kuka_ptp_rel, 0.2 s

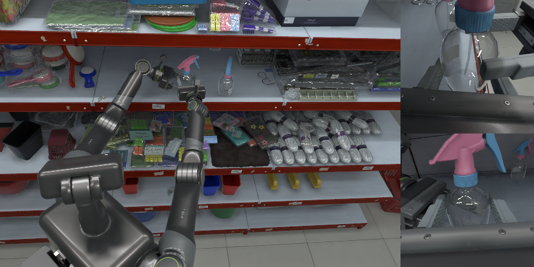R joints 91 -18 21 64 -22 131, 754 298 1322, 59 81 -2, 81 -59 -1, 65. L joints 63 40 57 83 -78 134, 762 308 1275, 59 -71 -38, -77 -64 0, 66. Torso joints 786. Camera -98 -420 2168, 55 40 -73, 64 -76 7

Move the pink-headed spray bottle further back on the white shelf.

R: PTP_REL {A1 -2.46, A2 -0.85, A3 0.88, A4 2.64, A5 -0.01, A6 -4.49}
R: GRIP(59.8)
L: PTP_REL {A1 -3.65, A2 0.35, A3 2.93, A4 0.75, A5 2.21, A6 0.06}
L: GRIP(60.6)
